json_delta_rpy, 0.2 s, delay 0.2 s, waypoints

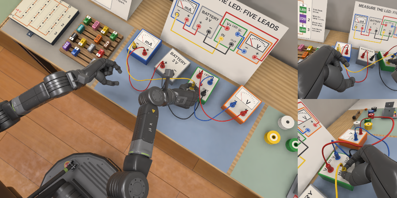R 737 -118 882, 69 17 -70, 24 -97 0, 0, tips 15 37 124, 16 57 125, 7 45 63, -10 43 56, -22 42 51. L 554 101 974, 36 -61 -71, -86 -51 0, 18, tips 14 -24 124, 15 -69 125, 7 -44 74, -10 -40 66, -22 -39 59. Base. Camera 390 -212 1873, 19 18 -96, 66 -75 -1

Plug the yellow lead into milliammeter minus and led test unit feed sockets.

{"right": {"position": {"x": -3.0, "y": 0.8, "z": -15.7}, "rotation": {"roll": -2.1, "pitch": -0.3, "yaw": 0.1}, "thumb": {"thumb_x": 4.4, "thumb_y": 32.9, "thumb_z": -15.9}, "index": {"index_x": 6.9, "index_y": -32.5, "index_z": -17.5}, "middle": {"middle_x": -0.1, "middle_y": -1.1, "middle_z": 1.2}, "ring": {"ring_x": -0.3, "ring_y": -0.6, "ring_z": 0.3}, "little": {"little_x": 0.5, "little_y": -0.4, "little_z": 0.7}}, "left": {"position": {"x": -0.6, "y": -0.5, "z": -0.4}, "rotation": {"roll": 0.0, "pitch": 0.3, "yaw": 0.4}, "thumb": {"thumb_x": 0.1, "thumb_y": 0.2, "thumb_z": 0.0}, "index": {"index_x": 0.2, "index_y": -0.6, "index_z": -0.1}, "middle": {"middle_x": -0.1, "middle_y": 0.0, "middle_z": -0.8}, "ring": {"ring_x": 0.0, "ring_y": 0.0, "ring_z": 0.1}, "little": {"little_x": 0.4, "little_y": 0.0, "little_z": -0.7}}, "base": {"forward": 0.1, "left": 0.2, "turn_left": 0.0}}
